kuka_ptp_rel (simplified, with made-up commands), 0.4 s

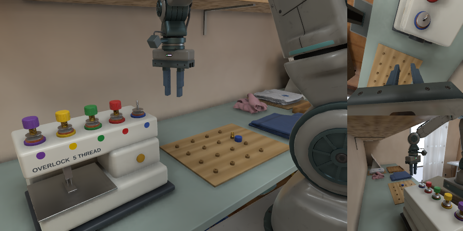R joints -17 19 -26 107 11 57 47, 517 -38 252, 0 1 -100, 87 49 0, 28. Torso joints 537. Base. Camera -44 329 418, 79 -51 -34, -55 -83 -2

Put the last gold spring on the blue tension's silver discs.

PTP_REL {A1 13.30, A2 7.08, A3 3.50, A4 -1.20, A5 2.52, A6 -5.85, A7 -27.51}
